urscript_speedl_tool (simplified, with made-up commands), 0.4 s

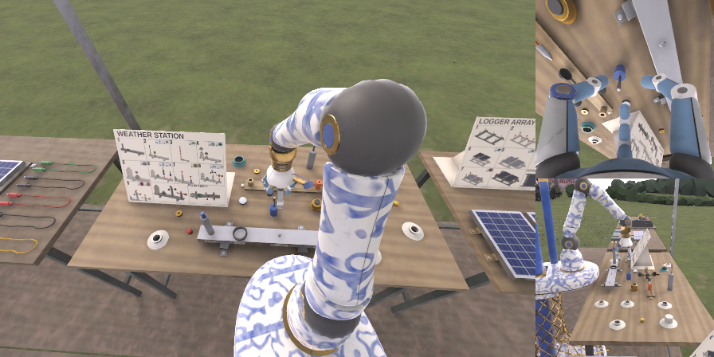R 40 596 420, 0 100 -1, -87 -1 -49, 53, tips 0 -35 146, 30 17 146, -30 17 146. Base. Head -14 50. Camera 755, 0 77 64, 100 0 0

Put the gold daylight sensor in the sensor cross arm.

speedl(in_tool([0.038, -0.222, 0.095, 0.00, 0.00, 0.55]), a=5)
rq_move(160)
set_thumb([0.000, 0.000, 0.000])
set_index([0.000, 0.000, 0.000])
set_middle([0.000, 0.000, 0.000])
set_base([0.000, 0.000, 0.000])
set_head([0.00, 0.00])
